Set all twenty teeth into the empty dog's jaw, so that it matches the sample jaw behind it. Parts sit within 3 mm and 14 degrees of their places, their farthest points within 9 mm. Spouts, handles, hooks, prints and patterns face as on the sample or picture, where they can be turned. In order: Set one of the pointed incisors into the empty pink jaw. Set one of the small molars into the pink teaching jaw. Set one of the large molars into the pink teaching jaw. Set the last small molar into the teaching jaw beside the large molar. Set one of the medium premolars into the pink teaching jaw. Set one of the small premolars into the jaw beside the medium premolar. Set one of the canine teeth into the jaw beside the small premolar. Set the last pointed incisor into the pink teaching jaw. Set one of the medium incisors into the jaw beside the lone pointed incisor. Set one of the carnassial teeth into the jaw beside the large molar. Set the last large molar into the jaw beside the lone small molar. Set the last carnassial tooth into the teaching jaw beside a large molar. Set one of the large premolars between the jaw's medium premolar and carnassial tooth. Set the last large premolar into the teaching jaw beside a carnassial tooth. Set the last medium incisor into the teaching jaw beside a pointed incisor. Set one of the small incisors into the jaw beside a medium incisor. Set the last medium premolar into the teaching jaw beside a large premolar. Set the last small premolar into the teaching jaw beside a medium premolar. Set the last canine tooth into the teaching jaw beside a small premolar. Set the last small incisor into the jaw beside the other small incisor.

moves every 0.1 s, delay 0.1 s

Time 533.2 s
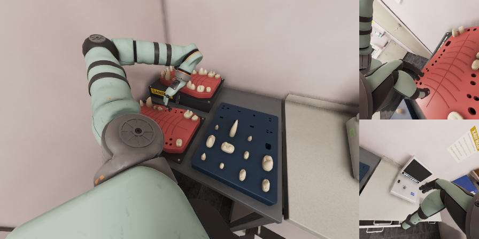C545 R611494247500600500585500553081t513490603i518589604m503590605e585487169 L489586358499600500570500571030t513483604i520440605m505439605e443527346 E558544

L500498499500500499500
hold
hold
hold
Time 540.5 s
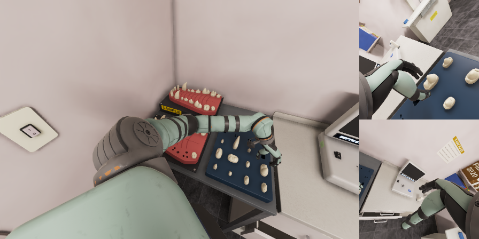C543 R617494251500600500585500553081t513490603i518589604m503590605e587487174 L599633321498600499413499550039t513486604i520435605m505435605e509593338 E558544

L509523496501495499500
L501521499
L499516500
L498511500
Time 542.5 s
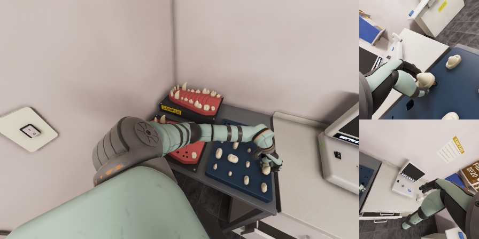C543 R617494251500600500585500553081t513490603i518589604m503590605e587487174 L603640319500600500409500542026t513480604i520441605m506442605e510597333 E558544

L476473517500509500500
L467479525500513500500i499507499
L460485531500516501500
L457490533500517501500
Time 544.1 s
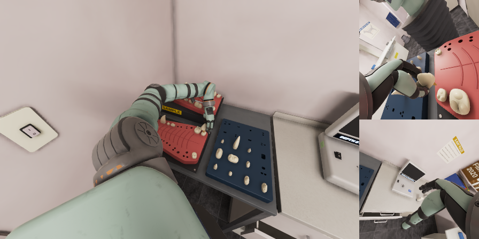C543 R617494251500600500585500553081t513490603i518589604m503590605e587487173 L535626371500600499482501598026t513480604i520442605m506442605e475568357 E558544

L462504528501516501500
L467507524501513501500
L473509521501511501500
L479512515500509501500
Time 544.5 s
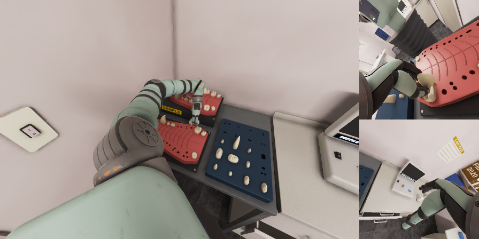C543 R617494251500600500585500553081t513490603i518589604m503590605e587487173 L520629383501600500504500600026t513480604i520442605m506442605e475564358 E558544

L486514509500506501500
L493512504501503500500
L497509500
L499504499
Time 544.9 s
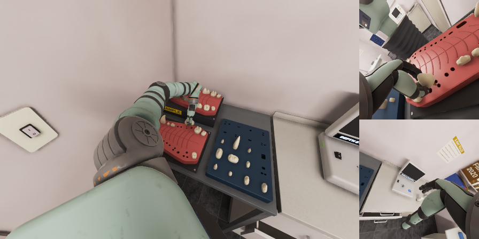C543 R617494251500600500585500553081t513490603i518589604m503590605e587487173 L515635387500600499511501599026t513480604i520442605m506442605e479566357 E558544

L499500499
hold
hold
L499500498t501483496i499508498m499508498
L499502498t502474491i498513496m499513496
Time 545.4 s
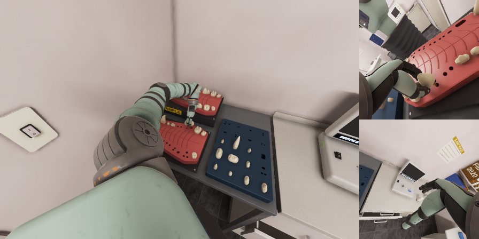C543 R617494251500600500585500553081t513490603i518589604m503590605e587487173 L515637388500600500511500599026t513480604i520442605m506442605e480567357 E558544

L500504498t502471489i498514495m499514495
L500506498t502471489i498515495m499515494
L500509497
L499511498t503471489
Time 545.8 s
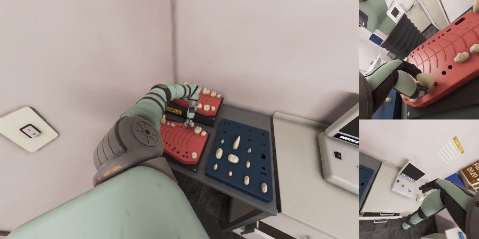C543 R617494251500600500585500553081t513490603i518589604m503590605e587487173 L515639387500600500511500599024t512479604i520442605m505443605e481569357 E558544

L499511498
L500510498
L500509498
L500507498
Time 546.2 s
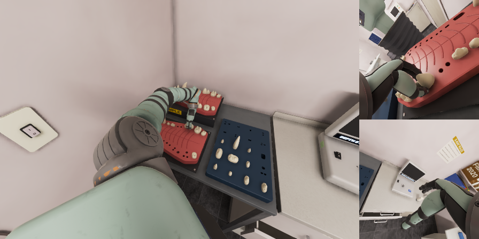C543 R617494251500600500585500553081t513490603i518589604m503590605e587487174 L515644387500600500511500599024t512479604i520443605m504443605e483572356 E558544

L499505498
hold
hold
hold
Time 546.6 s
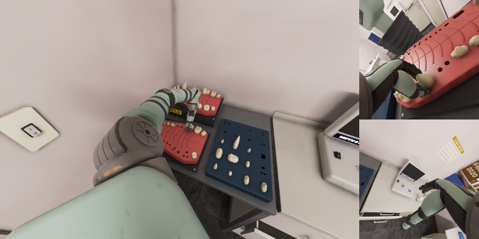C543 R617494251500600500585500553081t513490603i518589604m503590605e588487174 L515645388500600500511500599024t512480604i520443605m504444605e484573356 E558544

L500503499t503477493i499510498m500510497
L500502499t501492498i500504499m500504499
L499501499t500501500i500499500m500499500
L499500499t500501500
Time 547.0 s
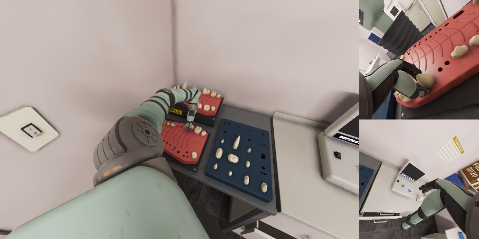C543 R617495251500600500585500553081t513490603i518589604m503590605e588487174 L515645388500600500511500599025t512480604i520443605m504443605e485573356 E558544

L500499499t500502500i500498500m500498500
L500497499t500502500i500498500m500498500
L499491499t500506500i500494500m500494500
L499485498t500510500i500488500m500489500
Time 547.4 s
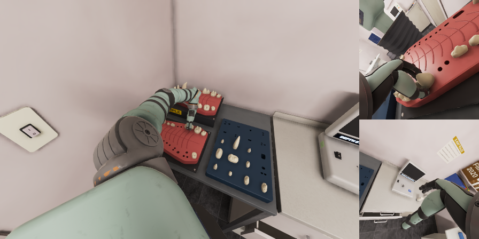C543 R617494251500600500585500553081t513490603i518589604m503590605e587487173 L515645387500600500511500599030t512483604i520440605m504441605e484572356 E558544

L500478497t501513500i500484500m501485500
L501473496500502500500i500489500
L508477490500509500500
L515484483500515500500
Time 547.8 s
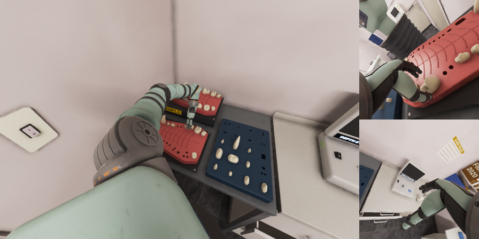C543 R617494250500600500585500553081t513490603i518589604m503590605e587487173 L515637387500600500513500599056t512494604i520426605m505427605e479567357 E558544

L519490480500518500500e508497500
L519493479500519500500
L519495479500519500500
L518496480500518500500
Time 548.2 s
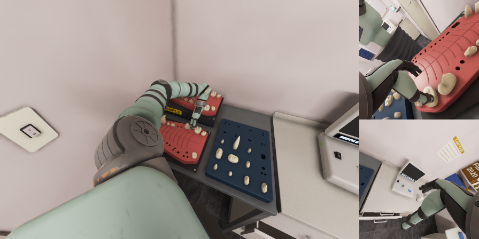C543 R617495251500600500585500553081t513490603i518589604m503590605e587487173 L523632379500600500538500593059t513497604i520425605m505425605e482564358 E558544

L518496480500518500500
L518497479500519500500
L518497480500519500500
L519497480499518500500
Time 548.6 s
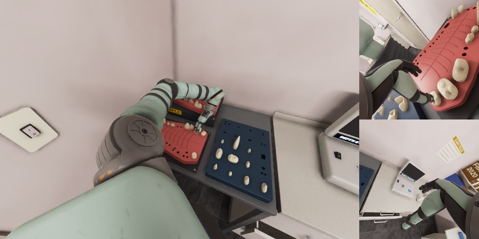C543 R617494251500600500585500553081t513490603i518589604m503590605e587487173 L531631371500600501563499578059t513497604i520425605m505425605e488563357 E558544

L519498480500518500500
L518499480500519500500
L518498480500518500500
L518498480500518500500
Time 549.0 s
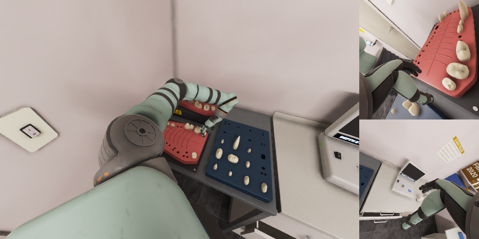C543 R617495251500600500585500553081t513490603i518589604m503590605e587487173 L540631363500600500582500557059t513497604i520425605m505425605e496562356 E558544

L518498480500519500500
L518499480500519500500
L518499480500518500500
L518499480500518500500
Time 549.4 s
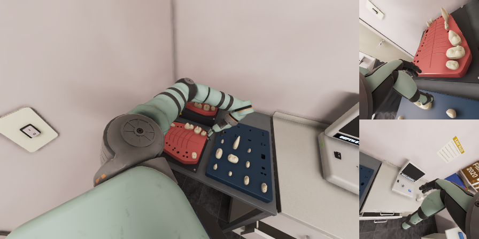C543 R617495251500600500585500553081t513490603i518589604m503590605e587487173 L548631355500600500595500531059t513497604i520425605m505425605e506560353 E558544

L518500480500518500500
L518501480500519500500
L518502480500519500500
L518503480500518499500e519504487
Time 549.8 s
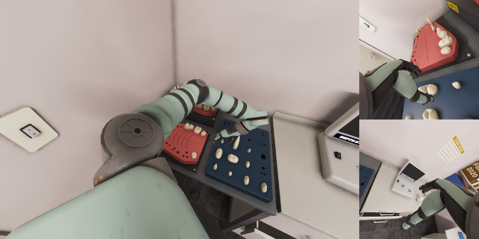C543 R617495251500600500585500553081t513490603i518589604m503590605e587487173 L557632346499600500600501502059t513497604i520425605m505425605e515559349 E558544

L518504480500518499500
L517507481500518500500
L517512482500518500500
L515515483500516499500
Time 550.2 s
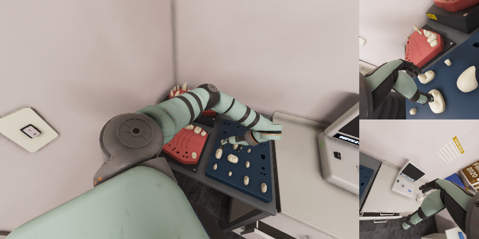C543 R617495251500600500585500553081t513490603i518589604m503590605e587487173 L565635338499600500597501474059t513497604i520425605m505425605e524561343 E558544

L509518489500510499500
L503519495500504500500
L500515499
L498510500
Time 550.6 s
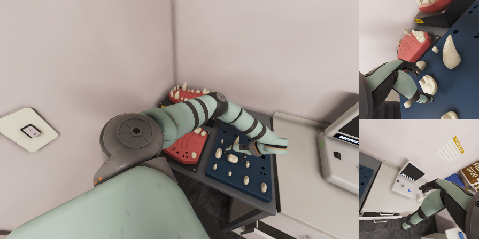C543 R617495251500600500585500553081t513490603i518589604m503590605e587487174 L570643334499600500591501459059t513497604i520425605m505425605e529566337 E558544

L498505500
hold
hold
hold
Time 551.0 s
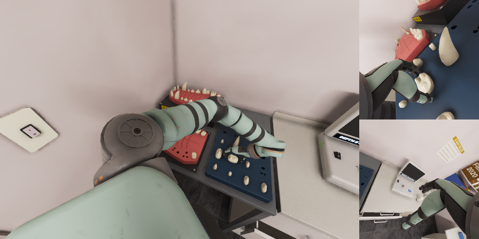C543 R617495250500600500585500553081t513490603i518589604m503590605e587487173 L570647333499600500591500459059t513497604i520425605m505425605e530568336 E558544

L499500500t500494500i500506500m500505500
L498501501
L498501500t500494500i500506500m500505500
Lt500495500i500506500m500505500
Lt500495500i500505500m500505500
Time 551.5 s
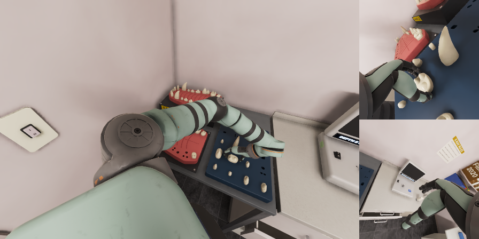C543 R617495251500600500585500553081t513490603i518589604m503590605e587487173 L570647334499600500591500459050t513492604i520430605m505429605e529568336 E558544

L499498500t500500501i499500500m500505500
Lt500499500i499501500m500501500
Lt500493500i499503500m500502500
L499493499t501487499i500506500m500504499
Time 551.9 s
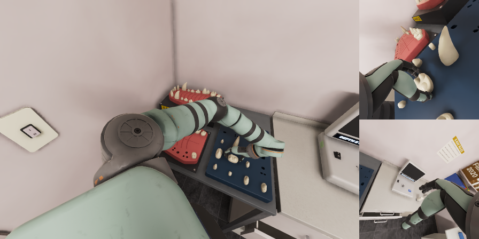C543 R617495251500600500585500553081t513490603i518589604m503590605e587487173 L570647334499600500591500459048t513492605i520432605m505432605e529568336 E558544

L499486499t501484498i500507500m500506499
L499478500
L497472500500499499500i499508499m500507498
L490469500500494500500i499509499
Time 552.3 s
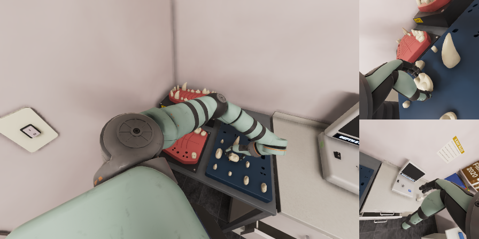C543 R617495251500600500585500553081t513490603i518589604m503590605e587487173 L570642334500600500591500459045t513489605i520432606m505432605e529564338 E558544

L482470501500487500500e485486516
L478477502500483500500e480493517
L476485502500482501500e480498515
L476490502500481501500
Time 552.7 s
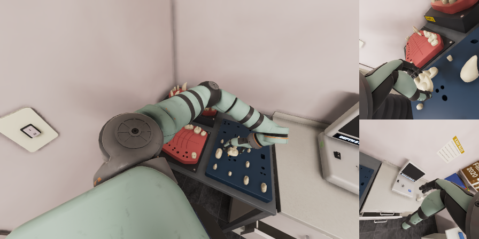C543 R617495250500600500585500553081t513490603i518589604m503590605e587487174 L564630334501600500597499475045t513490605i520433605m505433605e522558345 E558544

L476493502500481500500
L476495502500481500500
L475497502499481501500
L475498502499481501500
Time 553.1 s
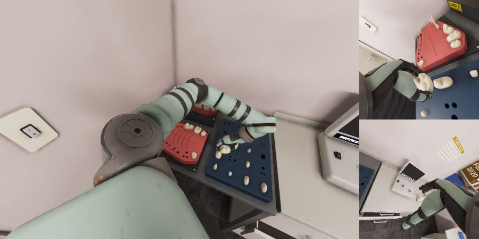C543 R617495251500600500585500553081t513490603i518589604m503590605e587487173 L553627335501600501600499503045t513490605i520433605m505433605e512559351 E558544

L476499501500481500500
L476500501500481500500
L476501502500481500500
L476501502500481500500
